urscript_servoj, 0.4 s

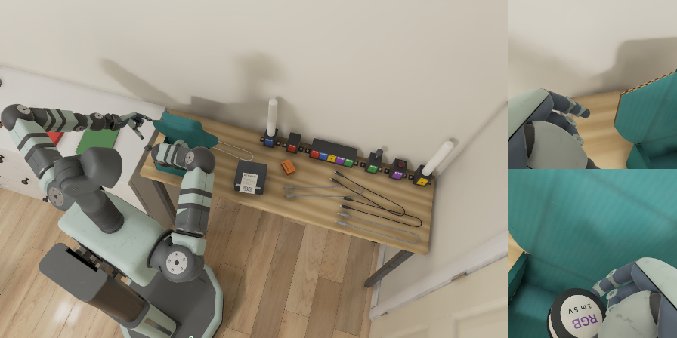R joints 107 -18 57 90 50 25 28, 466 165 106, 3 34 -94, 100 -5 1, 33, tips 13 6 104, 13 65 105, 5 38 53, -8 36 47. L joints 141 67 -7 109 -14 -3 -20, 483 327 132, 16 -74 -65, -94 -33 14, 60, tips 13 10 103, 13 -89 104, 5 -37 62, -8 -34 56. Torso joints 764. Base. Camera -71 -525 1495, 40 24 -88, 52 -86 0
servoj([1.8716, -0.3192, 0.9894, 1.5654, 0.8659, 0.4421, 0.4947]) # right
rq_move(150) # right
set_thumb([0.013, 0.006, 0.104]) # right
set_index([0.013, 0.065, 0.105]) # right
set_middle([0.005, 0.038, 0.053]) # right
set_ring([-0.008, 0.036, 0.047]) # right
servoj([2.4622, 1.1682, -0.1308, 1.9057, -0.2496, -0.0604, -0.3448]) # left
rq_move(65) # left
set_thumb([0.013, 0.010, 0.103]) # left
set_index([0.013, -0.089, 0.104]) # left
set_middle([0.005, -0.037, 0.062]) # left
set_ring([-0.008, -0.034, 0.056]) # left
set_torso([0.764])
set_base([0.000, 0.000, 0.0000])

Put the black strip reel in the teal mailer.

servoj([1.7556, -0.3902, 1.1021, 1.4061, 1.0017, 0.4766, 0.4345]) # right
rq_move(198) # right
set_thumb([0.013, 0.018, 0.104]) # right
set_index([0.013, 0.053, 0.104]) # right
servoj([2.4595, 1.1679, -0.1283, 1.9063, -0.2494, -0.0584, -0.3453]) # left
rq_move(64) # left
set_thumb([0.012, 0.010, 0.103]) # left
set_index([0.013, -0.088, 0.104]) # left
set_base([0.000, 0.000, 0.0002])
